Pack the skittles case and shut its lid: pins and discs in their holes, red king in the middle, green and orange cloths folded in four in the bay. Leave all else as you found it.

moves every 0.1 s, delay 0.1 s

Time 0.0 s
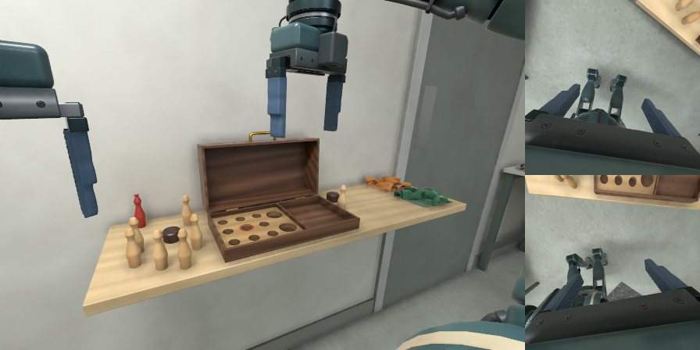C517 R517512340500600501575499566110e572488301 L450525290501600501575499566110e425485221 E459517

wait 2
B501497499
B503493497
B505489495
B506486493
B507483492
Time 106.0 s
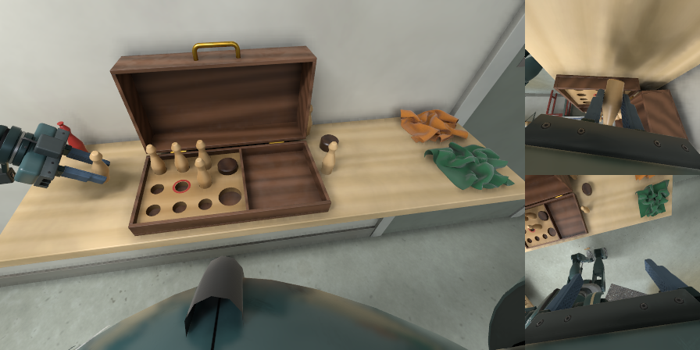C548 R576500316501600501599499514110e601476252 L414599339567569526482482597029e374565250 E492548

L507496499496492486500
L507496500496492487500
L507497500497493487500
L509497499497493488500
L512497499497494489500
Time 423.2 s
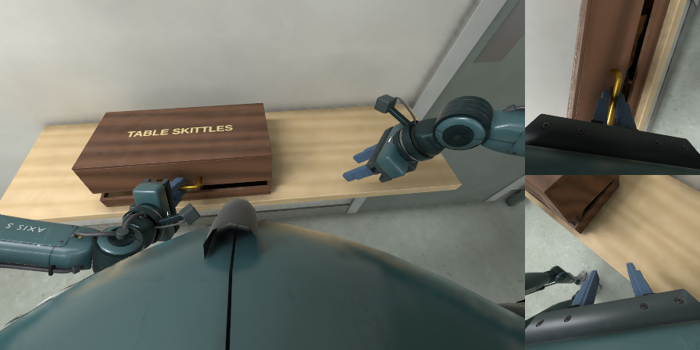C555 R551610331458586529557500582050e630544269 L454619324511549587504587450014e381558273 E495555

L500508498503500500500
L500508498503500500500
L500508498503500501500
L500507499503500501500
L500508499503500500500
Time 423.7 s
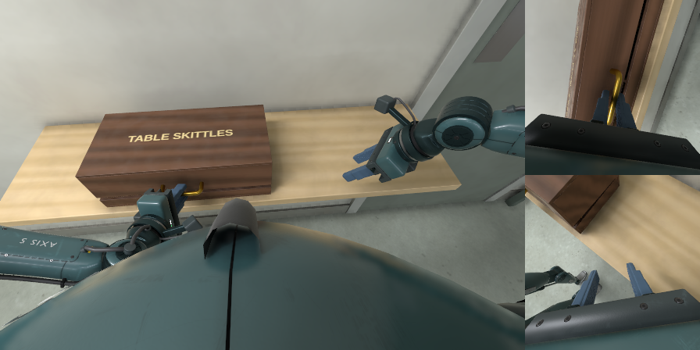C555 R551610331458586529557500582050e630544269 L453623323510544589503589455014e383563272 E495555

L500506499
L500504499501500500500
L500502500
hold
hold
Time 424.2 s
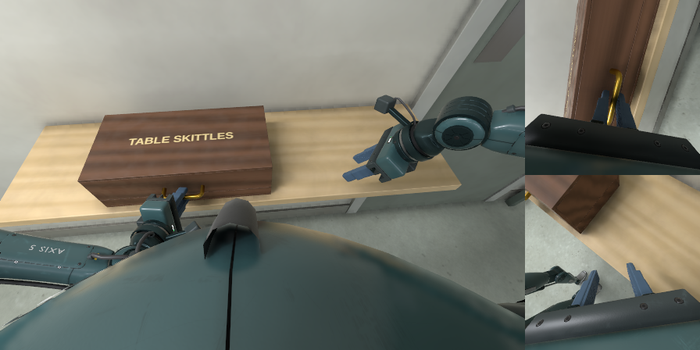C555 R551610331458586529557500582050e630544269 L453625323510542590504590457013e383565272 E495555

L500501500
hold
L500503500
L500504500
L500504499
L500503499
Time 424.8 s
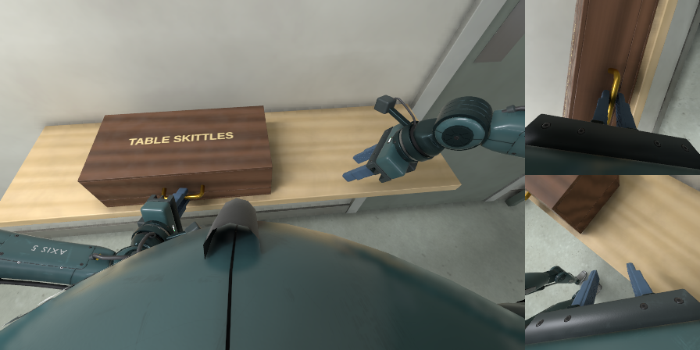C555 R551610331458586529557500582050e630544269 L453626323510542590504590457014e384565272 E495555

L500504499
hold
hold
L500501499
L500499499499500501511
L500498498
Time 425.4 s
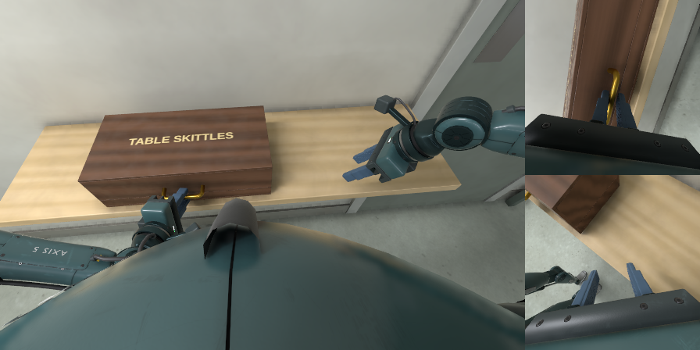C555 R551610331458586529557500582050e630544269 L453626323510542590504591458014e384565272 E495555

L500497498
L499497496
L499497494
L499496491
L499495488e494504488
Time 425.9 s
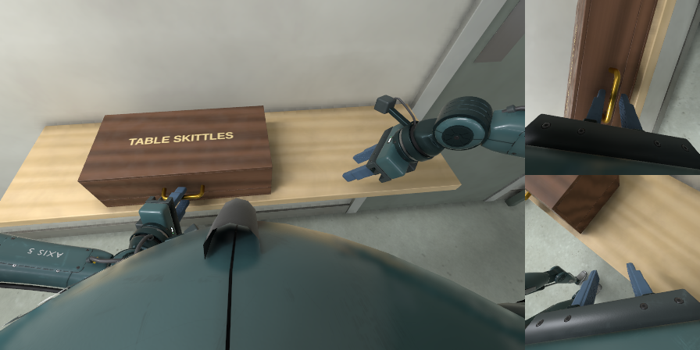C555 R551610331458586529557500582050e630544269 L453625321510542590503590457026e383565271 E495555

L498494487
L497493486500500500534
L496493485
L493494484
L489493482e488496479
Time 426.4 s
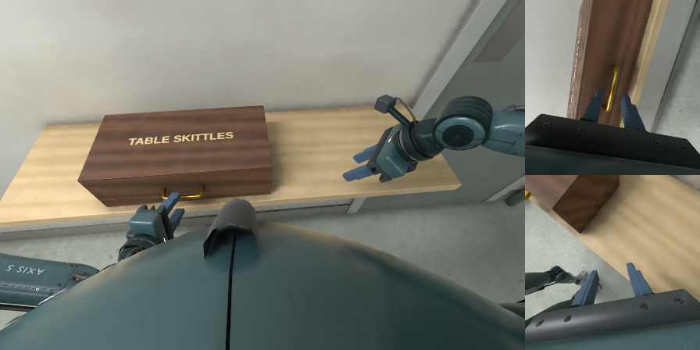C555 R551610331458586529557500582050e630544269 L452622313510542590503590457041e379565264 E495555

L487493480e484495471
L485493479e486492471
L485493480
L488495484
L492496488
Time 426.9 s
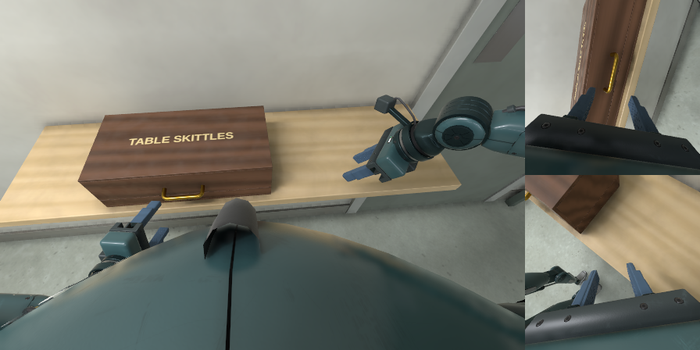C555 R551610331458586529557500582050e630544269 L445618303510542590503590457060e372561251 E495555

L495498493
hold
hold
hold
hold
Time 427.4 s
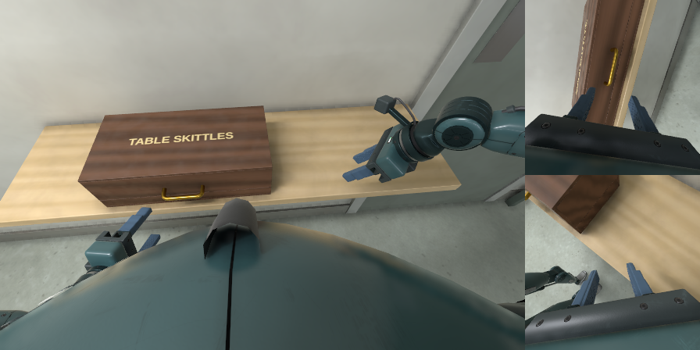C555 R551610331458586529557500582050e630544269 L443617300510542590503590457060e371560249 E495555

hold
hold
hold
hold
hold
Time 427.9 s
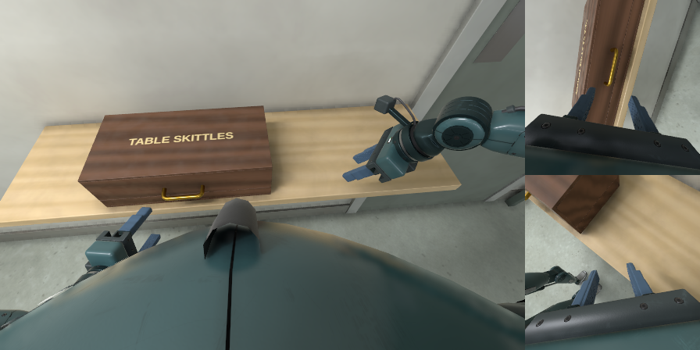C555 R551610331458586529557500582050e630544269 L443617300510542590503590457060e371560249 E495555

done
